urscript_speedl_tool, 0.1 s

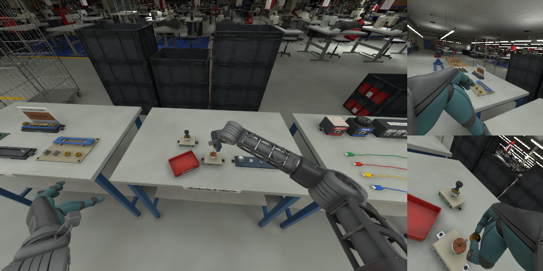R 63 566 480, 0 100 0, -27 0 96, 8, tips 18 30 106, 18 62 108, 6 44 69, -10 41 61. L -357 398 165, -5 68 73, 93 30 -22, 96, tips 15 12 123, 21 -106 124, 4 -106 125, -13 -107 122. Base. Head -19 45. Camera 689, 0 71 71, 100 0 0

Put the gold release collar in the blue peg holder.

speedl(in_tool([-0.173, -0.059, 0.049, 0.00, 0.00, 0.00]), a=5) # right
rq_move(240) # right
set_thumb([0.000, 0.000, 0.000]) # right
set_index([0.000, 0.000, 0.000]) # right
set_middle([0.000, 0.000, 0.000]) # right
set_ring([0.000, 0.000, 0.000]) # right
speedl(in_tool([0.000, 0.000, 0.000, 0.00, 0.00, 0.00]), a=5) # left
rq_move(0) # left
set_thumb([0.000, 0.000, 0.000]) # left
set_index([0.000, 0.000, 0.000]) # left
set_middle([0.000, 0.000, 0.000]) # left
set_ring([0.000, 0.000, 0.000]) # left
set_base([0.000, 0.000, 0.00])
set_head([0.00, 0.00])
